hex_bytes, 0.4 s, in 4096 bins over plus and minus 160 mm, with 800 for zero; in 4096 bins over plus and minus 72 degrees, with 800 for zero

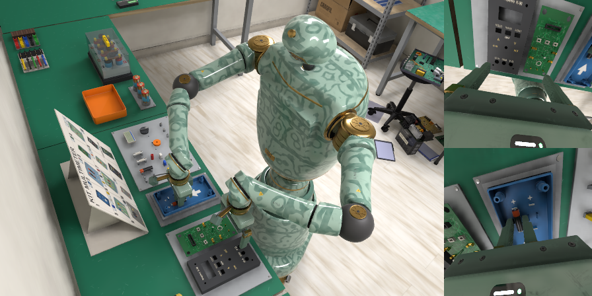R -63 1122 774, 0 100 0, -48 0 88, 19. L 115 1015 606, -1 100 0, -47 -1 88, 110. Base. Camera 1953, 6 73 68, 100 -8 0

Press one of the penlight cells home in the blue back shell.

8077FC7C0800800800D49800800800800800800000800800800
